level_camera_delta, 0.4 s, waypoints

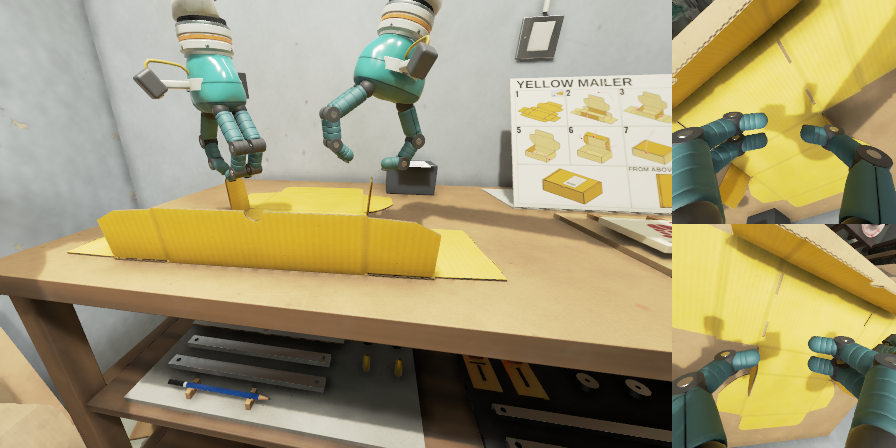R 38 46 357, -26 97 0, -93 -25 -27, 47, tips 0 -33 129, 12 31 130, -12 31 130. L -149 64 373, 3 100 8, -72 -4 69, 32, tips 0 25 129, 12 -24 130, -12 -24 130. Base. Head 10 20. Camera 156, 0 34 94, 100 0 0

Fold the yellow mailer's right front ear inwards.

R521506450509434497499t500501500i500499500m500500500 L529499434505564492488t500493498i500508498m500508498 B500500500 E497501
